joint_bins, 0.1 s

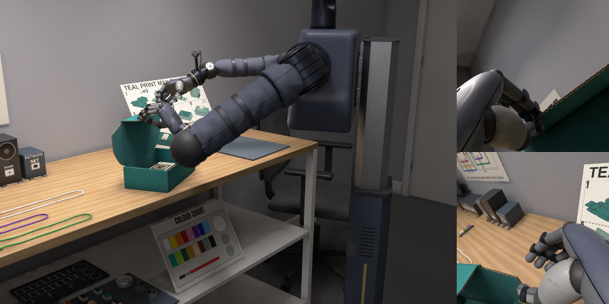R joints 66 61 -71 90 109 -30 33, 630 -216 1084, 4 82 -57, 100 -6 -1, 29, tips 15 25 124, 21 69 125, 4 69 125, -13 70 122, -27 72 109. L joints 54 30 -94 104 -66 -81 103, 585 41 1082, 98 -6 -18, -17 10 -98, 0, tips 16 -40 123, 21 -53 125, 5 -52 126, -14 -50 123, -27 -48 109. Torso joints 766. Base. Camera -121 1450 1418, 28 -92 -28, -96 -29 -1

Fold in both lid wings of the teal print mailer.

128 128 128 128 128 128 128 77 128 128 128 128 128 128 128 128 128 128 128 128 128 128 128 125 122 125 110 111 120 141 1 127 127 127 128 127 129 128 127 129 128 128 128 128 128 128 129 128 128 128
